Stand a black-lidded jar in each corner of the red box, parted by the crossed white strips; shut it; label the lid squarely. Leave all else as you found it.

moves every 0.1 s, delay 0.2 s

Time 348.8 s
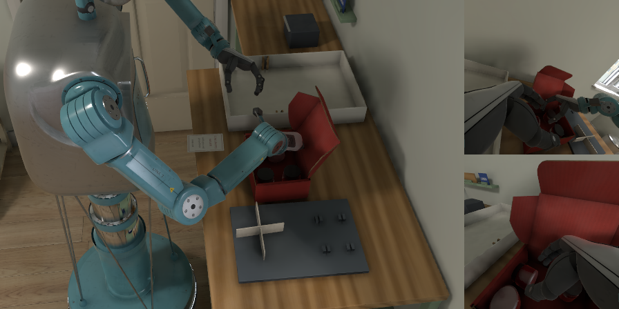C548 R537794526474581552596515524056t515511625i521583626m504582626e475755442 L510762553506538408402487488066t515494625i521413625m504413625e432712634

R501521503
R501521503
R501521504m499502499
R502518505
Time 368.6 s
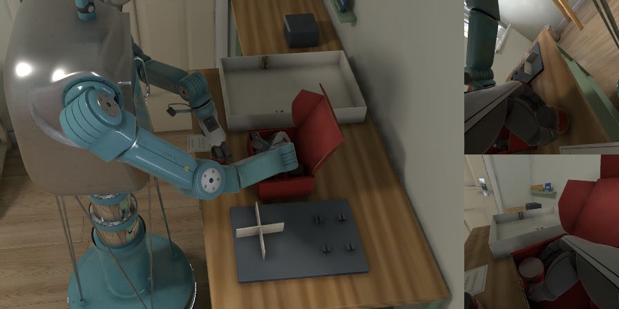C548 R526805534448575540564503577053t515513624i521581626m504581625e484746453 L493804529519597517449495586045t516486624i521425625m504426625e419763588

Rt500505500i500495500m500495500 Lt500496500i500503500m500501500
Ri500495500m500495500 Lt500501500i500499500m500499500
Rt500504500i500495500m500495500 Lt500501500i500499500m500499500
Rt500499500i500499500m500495500 Lt500501500i500498500m500498500
Rm500495500 Lt500502500i500498500m500498500
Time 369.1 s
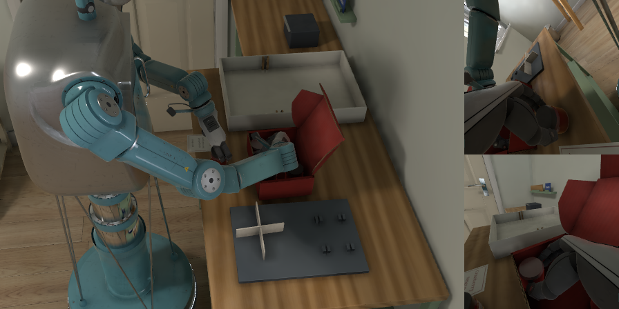C548 R526805534448575540564503577046t515516624i521577626m504576625e484746453 L493804529519597517449495586048t515488624i521424625m504425625e419763588

Rm500495500 Lt500505500i500494500m500493500
Rm500495500 L500499500t500507500i500492500m500490500
Rm500495500 L500498500t500504500i500493500
Rt501504500i500497500m500500499 L500495500t500501500
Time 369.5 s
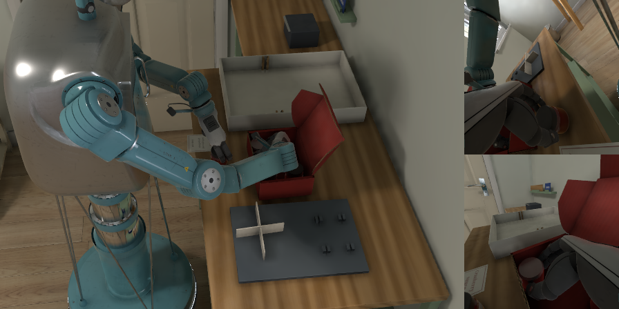C548 R526805534448575540564503577044t515515624i521577626m504570625e484746453 L493804529519597517449495586056t515491625i521419625m504420626e419763588

Rt501509499i500494499m500499499 L500487501t500499500
Rt501509499 L500478504
Rt501509499i500494499m500497499 L501470511e509495511
Rm500496499 L502466519
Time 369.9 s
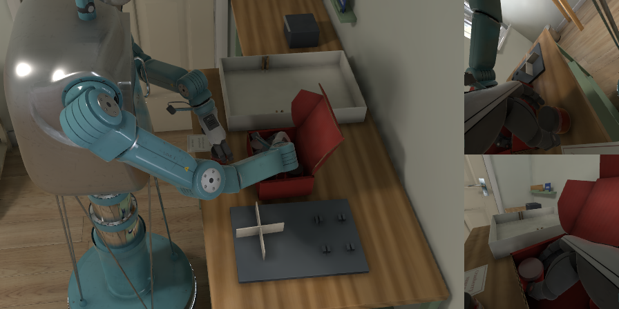C548 R526805534448575540564503577041t515516624i521575625m504570625e484746453 L493800530519597517449495586064t515493624i522414625m504414625e420763588

L503465528
L504467534
L504472535
L503477531
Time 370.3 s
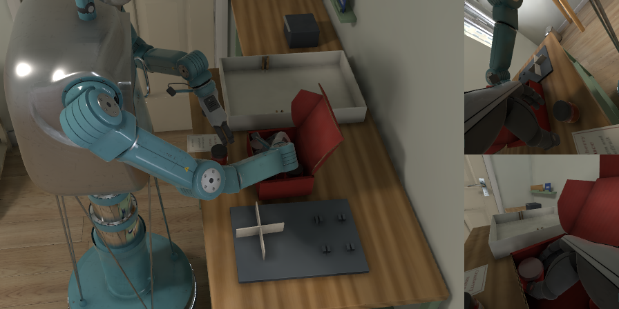C548 R526805534448575540564503577041t515516624i521575625m504570625e484747453 L494786538519597517449495586064t515493624i521414625m504414625e423759597

L503483523
L502489515
L501495507
hold
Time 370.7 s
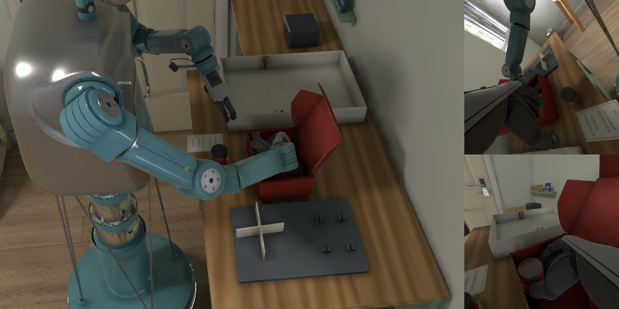C548 R526805534448575540564503577041t515516624i521575625m504569625e484747453 L495777550519597517449495586064t515493624i521414625m504414625e423755604

hold
hold
R500499500 L500500500
R501499499
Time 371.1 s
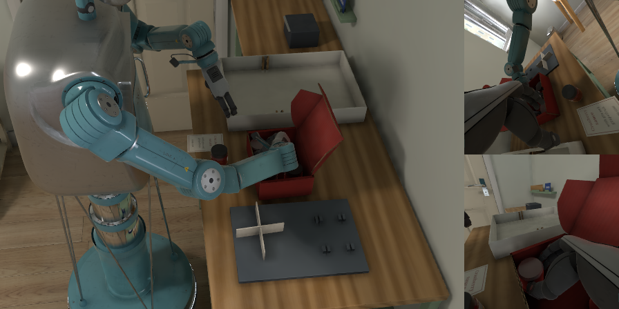C548 R526805534448575540564503577041t515516624i521575625m504569625e484747453 L495777551519597517449495586064t515493624i521414625m504414625e424754604

R503499498
R505498497
R507498497t500508499i500494499m500498500
R509498496i500493499m500499500
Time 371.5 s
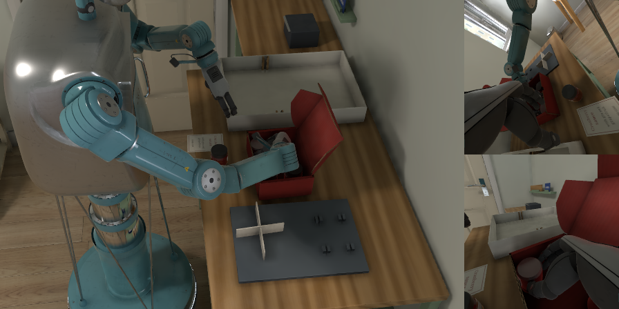C548 R527804534448575540564503577036t515519624i521574625m504567624e485746453 L495777551519597517449495586064t515493624i521414625m504414625e424754604

R510499495t500506499m500499500
R511500494t501505500i500496500m500498500
R511501494m500498500
R510501494t501503500i500498500m500497500
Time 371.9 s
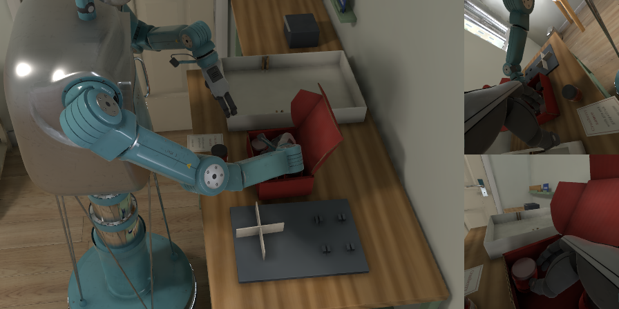C548 R531804532448575540564503577025t515526623i521567624m504565624e487743455 L495777551519597517449495586064t515493624i521414625m504414625e424754604

R508501495t500501501i500498501m500497501
R506501497t500502501i500497501m500497501
Rt500502501i500497501m500496501
Rt500504500i500494500m500495500
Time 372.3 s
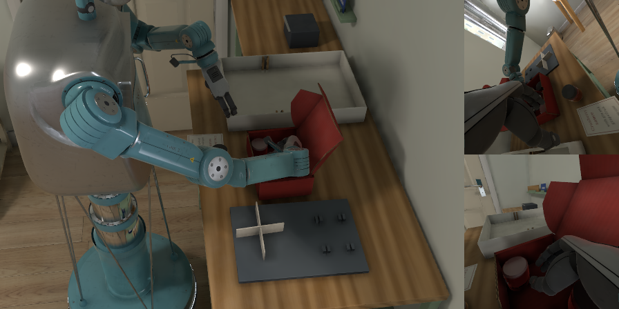C548 R535804530448575540564503577019t516529624i521564626m504561625e489740459 L495777551519597517449495586064t515493624i521414625m504414625e424754604

Rt500505500i500494500m500495500
R500500500t499505500i500493500m500494500
Rt499505500i500493500m500495500
Rt500505500i500493500m500495500
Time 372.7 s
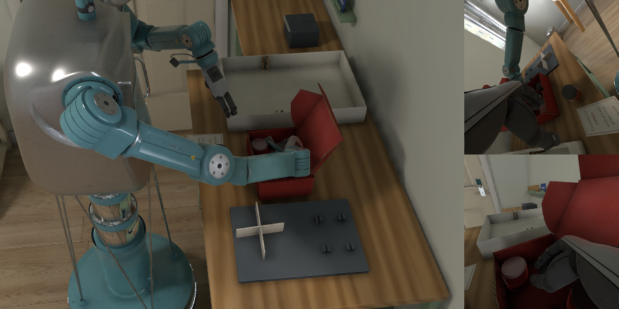C548 R535804530448575540564503577007t515534624i521557626m504555626e490740459 L495777551519597517449495586064t515493624i521414625m504414625e424754604

Rt500499500i500502500m500506500
Rt500492500i500511500m500512500
Rt500486500i500516499m500517500
Rt500483500i500520498m500517500
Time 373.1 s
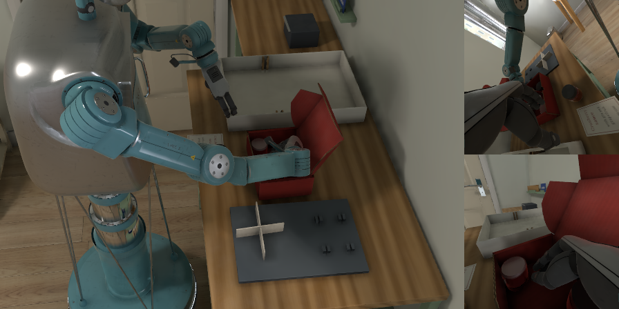C548 R535804530448575540564503577009t515534625i521557627m504558626e490740459 L495777551519597517449495586064t515493624i521414625m504414625e424754604

Rt500483500i500518499m500517500
Ri500513500m500512500
Ri500506500
hold
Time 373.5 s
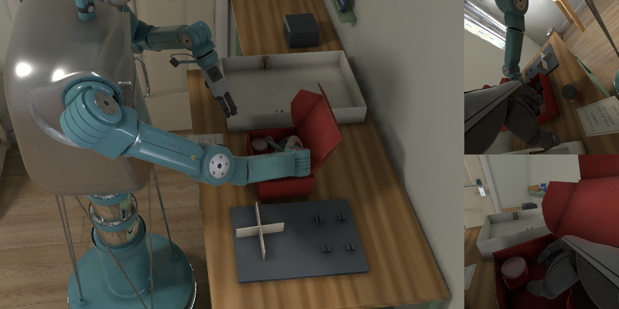C548 R535804530448575540564503577050t515515625i521579626m504579626e490740459 L495777551519597517449495586064t515493624i521414625m504414625e424754604

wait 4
R499500499
R498500499501500500500
hold
R498500500
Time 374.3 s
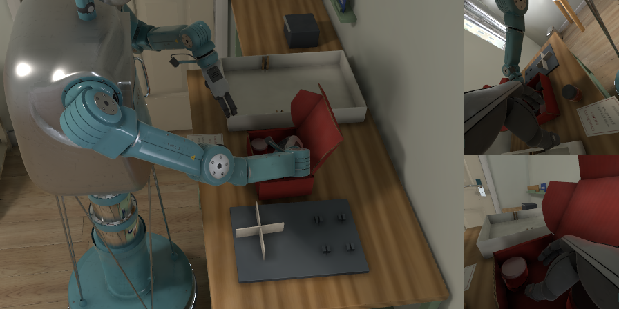C548 R534804530448575540564503577054t515512625i521581626m504581626e489740458 L495777551519597517449495586064t515493624i521414625m504414625e424754604

R497500499501501501500
R497500499
R498500499
R498500499501500500500
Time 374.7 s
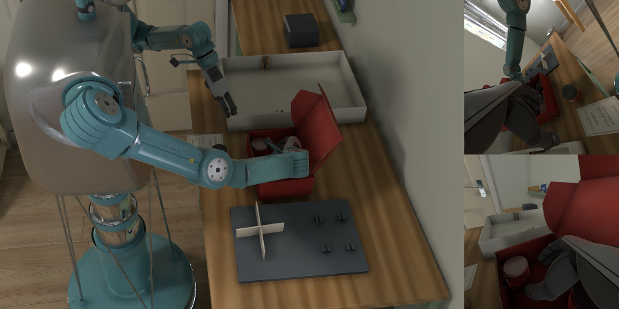C548 R533804530447574542564502577054t515512625i521581626m504581626e488742456 L495777551519597517449495586064t515493624i521414625m504414625e424754604

R497500499
R496500500
R495500502
R494501504500500501500
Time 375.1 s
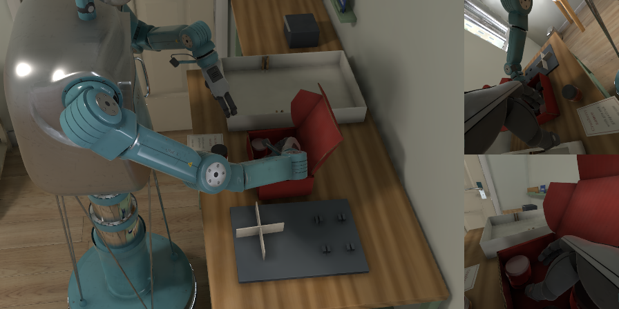C548 R532804529447574543564502577054t515512625i521581626m504581626e487744454 L495777551519597517449495586064t515493624i521414625m504414625e424754604

R493501506
R493501507
R493501507
R493501506
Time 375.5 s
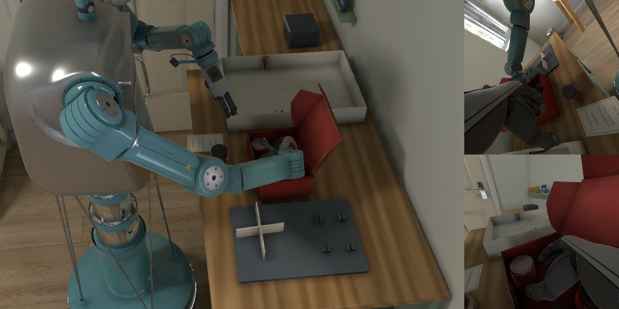C548 R530805531447573542564502577054t515512625i521581626m504581626e486745454 L495777551519597517449495586064t515493624i521414625m504414625e424754604

R493500505
R495500504
R496500504
R496500504
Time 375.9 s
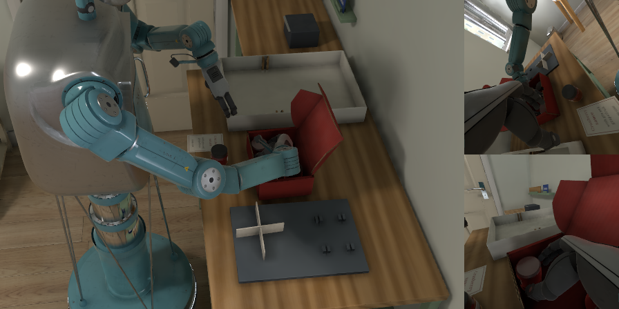C548 R527805533447573542564502577054t515512625i521581626m504581626e484747453 L495777551519597517449495586064t515493624i521414625m504414625e424754604

hold
hold
hold
R500500500t501507500i501497500
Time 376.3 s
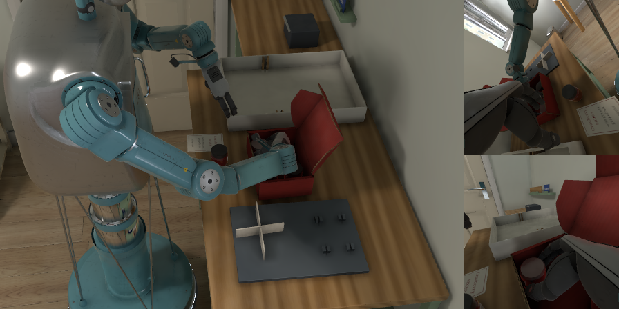C548 R526805535447573542564502577054t515512625i521581626m504581626e484747453 L495777551519597517449495586064t515493624i521414625m504414625e424754604

hold
Rt501507500
Rt501507500i500498501
hold
Ri500497500
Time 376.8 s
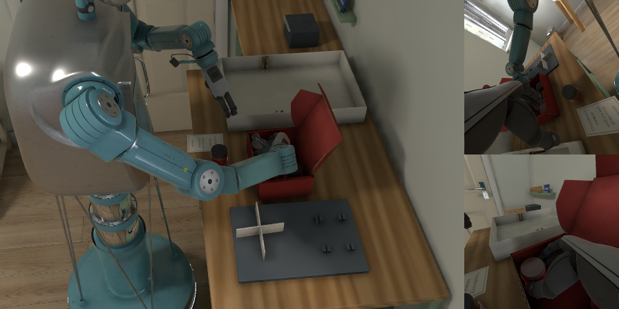C548 R526805534447573542564502577048t515517625i522579626m504581626e484747453 L495777551519597517449495586064t515493624i521414625m504414625e424754604

hold
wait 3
R501500500
R502500499
R504499498
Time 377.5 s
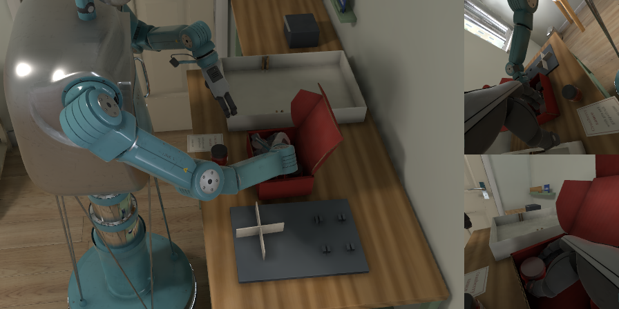C548 R526805534447573542564502577047t516518625i522580626m504581626e484747453 L495777551519597517449495586064t515493624i521414625m504414625e424754604

R506499497
R507499496
R508500496
R509499495
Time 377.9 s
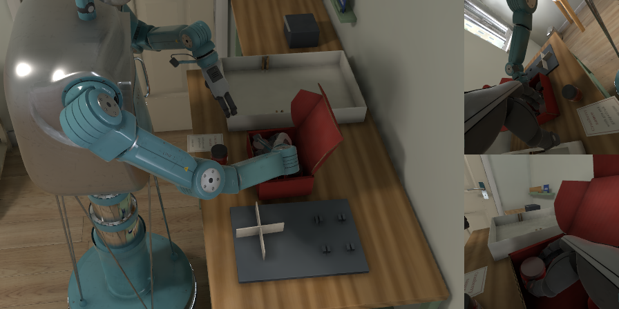C548 R527805533447573542564502577047t516519625i522580626m504581626e485746454 L495777551519597517449495586064t515493624i521414625m504414625e424754604

R509499495
R508500495
R508500496
R506501496
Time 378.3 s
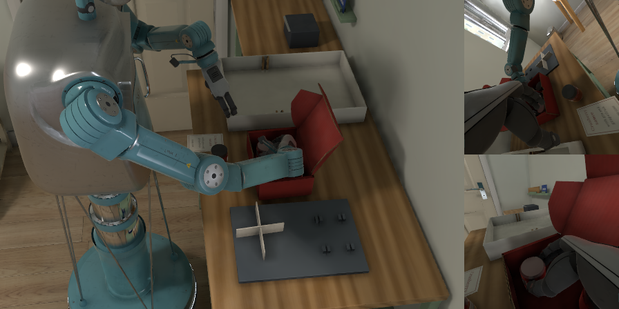C548 R531805531447573543564502577047t516519625i522580626m504581626e487743456 L495777551519597517449495586064t515493624i521414625m504414625e424754604

R505500497
hold
hold
hold
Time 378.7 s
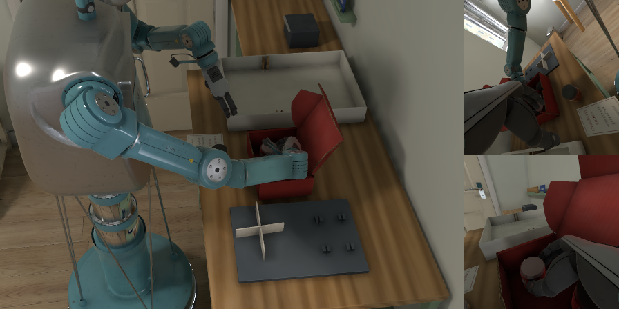C548 R533805530447573543564502577047t516519625i522580626m504581626e489741458 L495777551519597517449495586064t515493624i521414625m504414625e424754604

Rt500502500i500498500
Rt501500500i500499500
Rt500499500i500501500m500501500
Rt500498500i500502500m500502500
Rt500498500i500503500m500503500
Rt500497500i500503500m500504500
Rt500492500i500504500m500505500
Rt500493499i499501499m500502499
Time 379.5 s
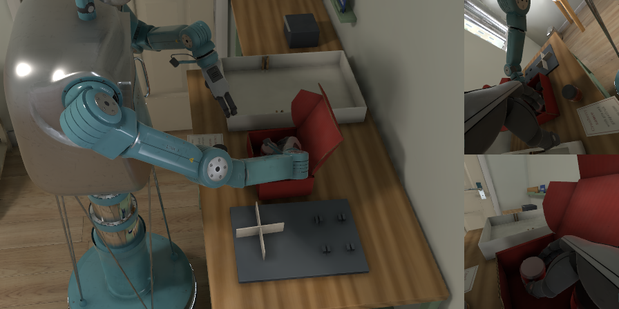C548 R533805530447573543564502577053t515516625i522583626m504584626e489741458 L495777551519597517449495586064t515493624i521414625m504414625e424754604

Rm500499500
hold
R501499500m500498500
R501496499
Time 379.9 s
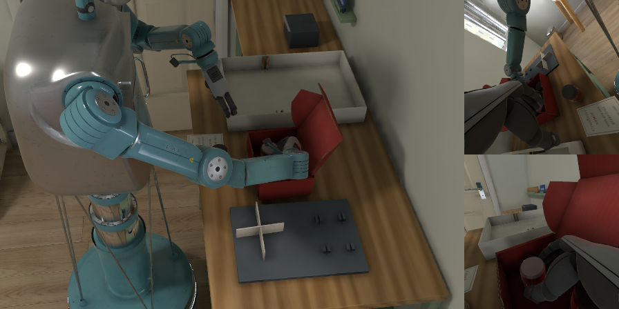C548 R533805530447573543564502577061t515509624i521584625m504586625e489741458 L495777551519597517449495586064t515493624i521414625m504414625e424754604

R502491498
R503484496
R503477494501500499500
R501471490503501498500
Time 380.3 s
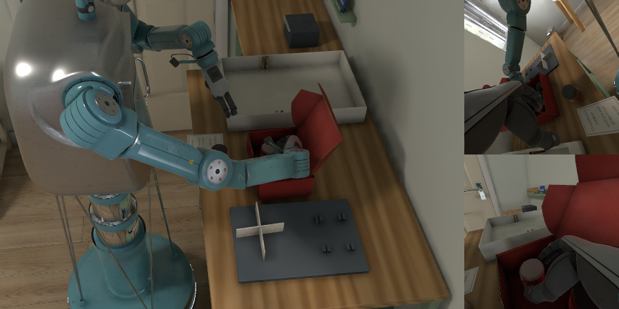C548 R535800529447573543564502577060t515509624i521584625m504585625e489742455 L495777551519597517449495586064t515493624i521414625m504414625e424754604

R496468484504501496500
R491466478506501493500e488511452
R488463473509501490500
R487461469511501488500
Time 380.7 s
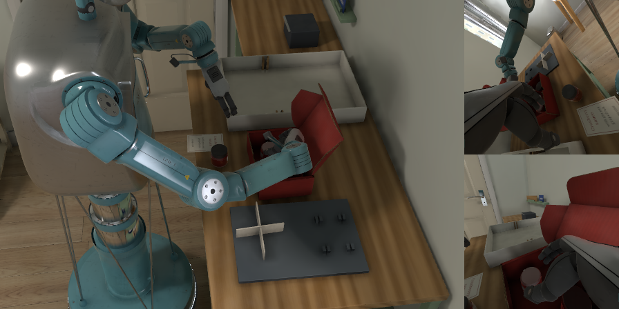C548 R533788523452574547565494576060t515509624i521584625m504585625e485746439 L495777551519597517449495586064t515493624i521414625m504414625e424754604

R487459466514501485500
R489458463516501482500
R490458461517502480500
R491457461518502480500
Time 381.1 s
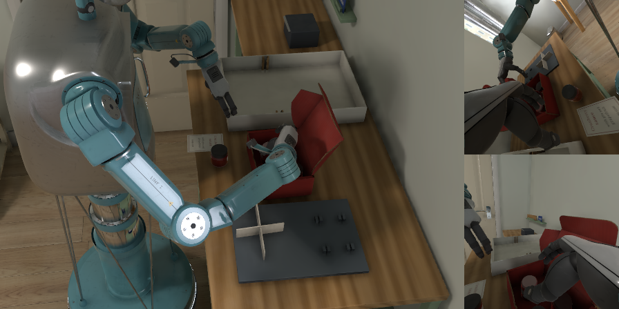C548 R529772510469573561563468571060t515509624i521584625m504585625e475750419 L495777551519597517449495586064t515493624i521414625m504414625e423754604

R492457461518502480500
R493458460518502479500
R493461462518502480500
R494465467516502482500
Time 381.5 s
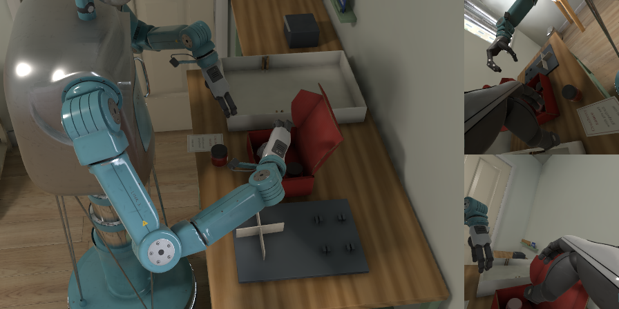C548 R526754495490561578551435557060t515509624i521584625m504585625e460752407 L495777551519597517449495586064t515493624i521414625m504414625e423754604

R496472474513502486500
R498481482509501490500
R499490490505501495500
R500496496502500498500
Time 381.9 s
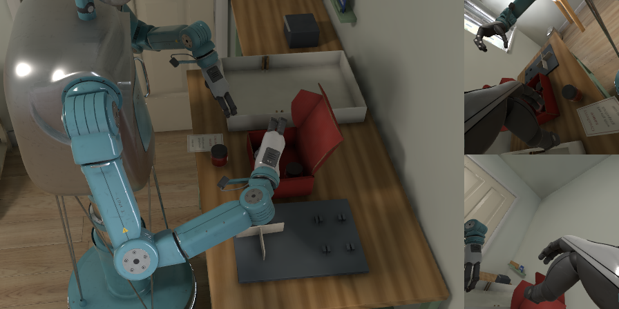C548 R525741483504546589536416542060t515509624i521584625m504585625e452755407 L495777551519597517449495586064t515493624i521414625m504414625e424754604

hold
hold
hold
hold
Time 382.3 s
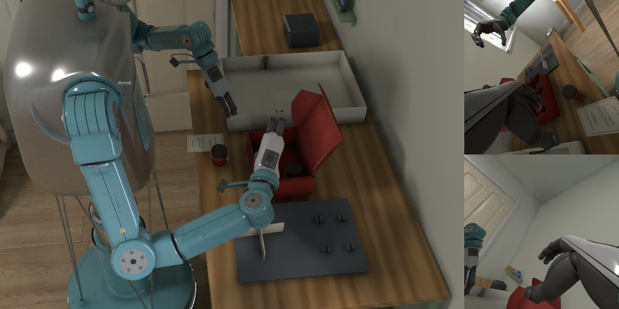C548 R525740483504545589535416541060t515509624i521584625m504585625e452755408 L495777551519597517449495586064t515493624i521414625m504414625e424754604

hold
L500500499500501500500
L500499495498503500500
L499498490496507499500
L498497485495510498500e503497503
L498496480493513497500e505496505
L497493475490516496500e506496505
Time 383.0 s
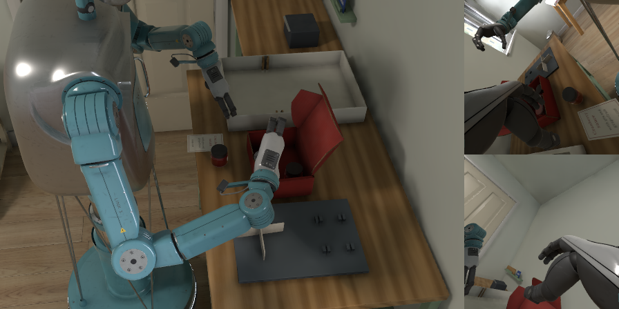C548 R525740483504545589535416541060t515509624i521584625m504585625e452755408 L495776548521597512455498589064t515493624i521414625m504414625e424754605

L496490471488518496500e506496505
L495486469485519494500e507494506
L494481467482520492500e507493507
L493475466480519491500e507494507
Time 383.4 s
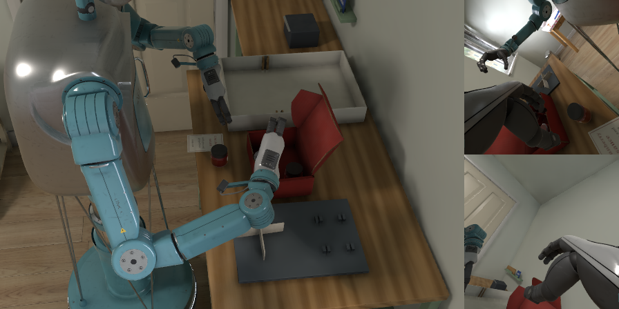C548 R525740483504545589535416541060t515509624i521584625m504585625e452755408 L494773536527596493477513596064t515493625i521414625m504414625e427752607

L494468466477517489500e507493506
L495462467474514488500e506493506
L498456471472509487500e505493506
L502451477471504486500e505494506
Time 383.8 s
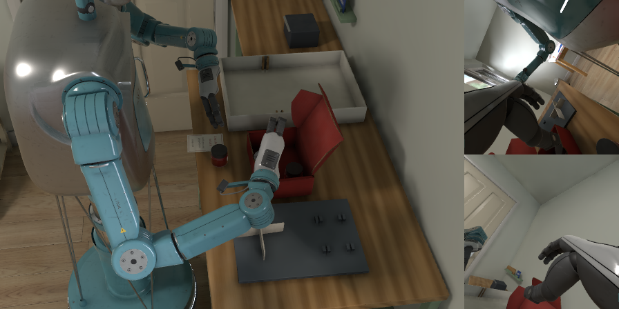C548 R525740483504545589535416541060t515509624i521584625m504585625e452755408 L492761521535584458506543590064t515493625i521414625m504414625e430749610

L508449484471499486500e505494506
L514450491473493488500e505495505
L521455499476487490500e503495504
L526463506480482494500e503495504
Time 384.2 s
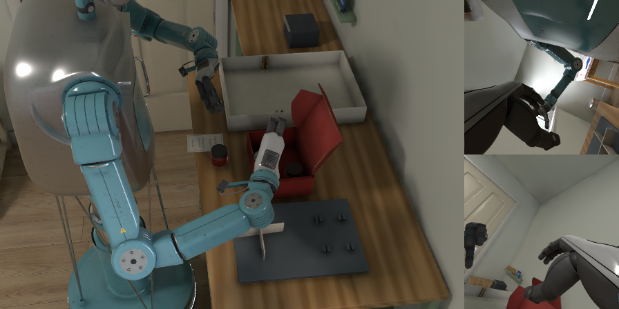C548 R525741483504545589535416541060t515509624i521584625m504585625e452755408 L494740511547553429521571567064t515493625i521414625m504414625e432746612

L531476512486478498500e502495504
L533490516492476502500e502496504
L532504519498476506500e502496503
L529518521504477509500e502496504
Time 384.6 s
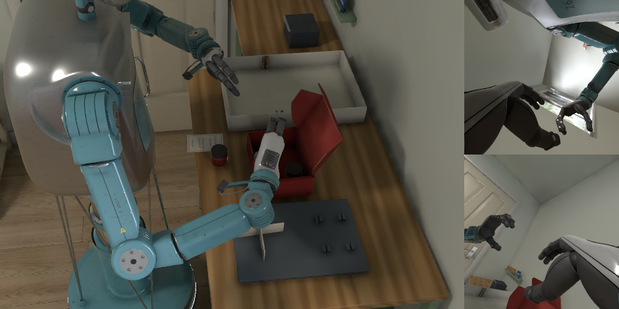C548 R525740483504545589535416541060t515509624i521584625m504585625e452755408 L508726516571532437507585552064t515493625i521414625m504414625e434744614

L523530520511480512500e502495504
L516538519515483515500e502495504
L507543518518487516500e502495504
L500545516519491517500e502496504
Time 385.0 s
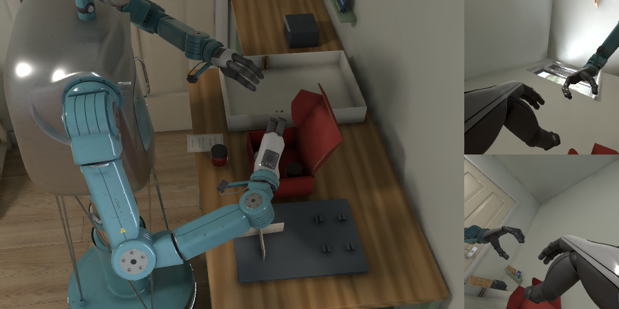C548 R525740483504545589535416541060t515509624i521584625m504585625e452755408 L518735524579547461482579558064t515493625i521414625m504414625e435742616

L493544514520495517500e502496503
L488541513519499516500e502495503
L484537511518501514500e501496503
L483531510516503513500e502497502
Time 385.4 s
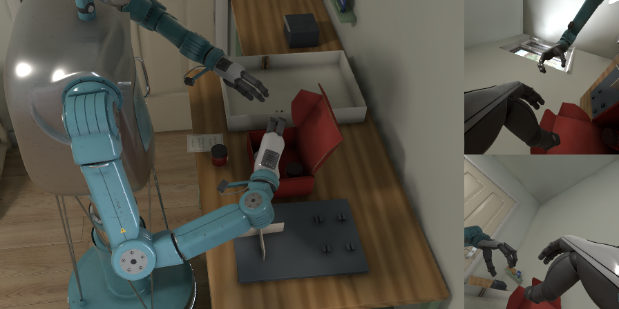C548 R525740483504545589535416541060t515509624i521584625m504585625e452755408 L517754531568572485458554573064t515493625i521414625m504414625e435740617

L484524508513503511500e502497502
L486519506510503509500e502497501
L490513504507503507500e501498501
L494508503504502504500
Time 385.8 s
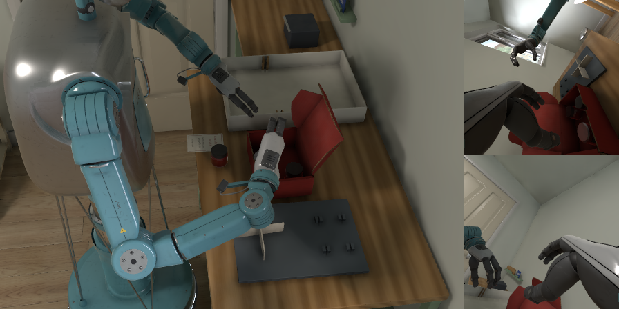C548 R525740483504545589535416541060t515509624i521584625m504585625e452755408 L509768536553585500454528584064t515493625i521414625m504414625e435739618

L498503501502501502500
L499501500
hold
hold
